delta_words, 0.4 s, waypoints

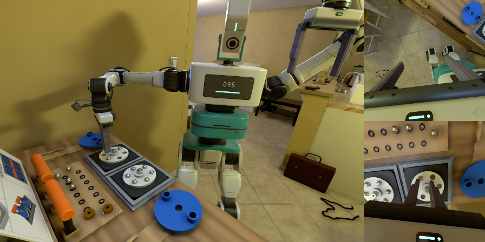R -293 392 628, 0 100 0, -55 0 83, 28. L 419 24 560, 0 100 0, -100 0 3, 128. Base. Camera 1272, 3 37 93, 100 -7 0

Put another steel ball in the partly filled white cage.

R left 32 down 3 near 92 cw 16 L up 1 B500500500
